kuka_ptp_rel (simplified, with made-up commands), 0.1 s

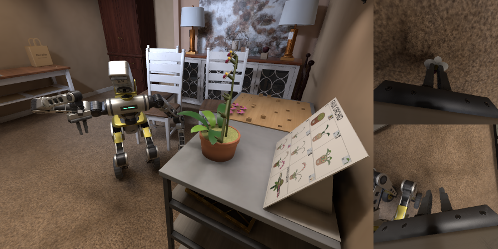R joints 149 73 -114 130 -64 100 26, 304 -279 730, 14 0 -99, 49 -87 7, 19. L joints -20 43 -35 65 -143 22 55, 144 410 84, 13 2 -99, 62 -78 7, 10. Torso joints 15. Base. Camera 1348 -48 1244, -82 33 -46, 37 93 0

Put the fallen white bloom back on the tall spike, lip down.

L: PTP_REL {A1 0.70, A2 0.94, A3 -0.57, A4 1.24, A5 1.79, A6 2.85, A7 -0.38}
L: GRIP(0.0)
